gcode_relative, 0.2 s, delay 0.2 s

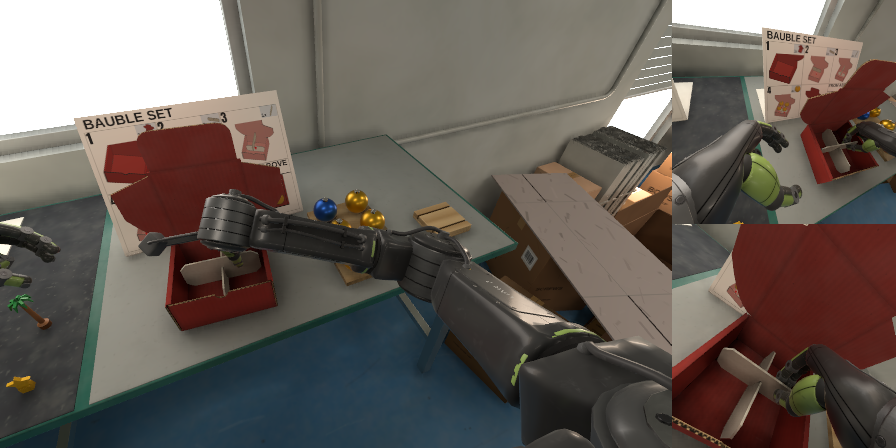R 553 -21 73, 7 -2 -100, 99 -8 7, 0, tips 16 39 124, 24 52 125, 6 52 125, -10 43 56, -22 42 51. L 538 245 191, -25 -69 -68, -96 8 26, 57, tips 15 -11 124, 23 -83 125, 7 -83 125, -10 -40 66, -22 -39 60. Base. Camera 100 -31 534, 68 -30 -67, -40 -92 0

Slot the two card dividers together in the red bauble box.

T1 G91 G1 X-0.2 Y-0.2 Z-4.3
T2 G91 G1 X0.0 Y0.0 Z0.0 A0.0 B0.0 C0.0 S57.7
